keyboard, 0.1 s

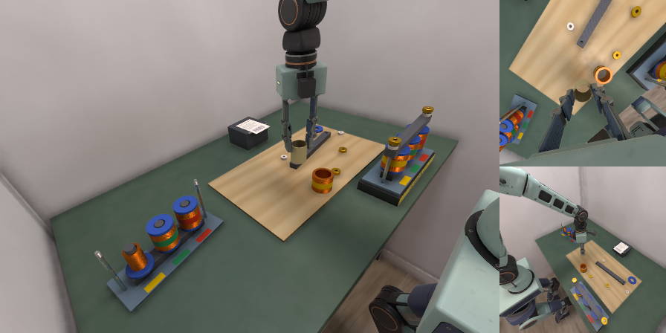R 97 302 528, 1 100 0, 99 -1 15, 41. Base. Camera 1276, -5 57 82, 100 9 0

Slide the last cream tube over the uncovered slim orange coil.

> a20 r1 s13 x4
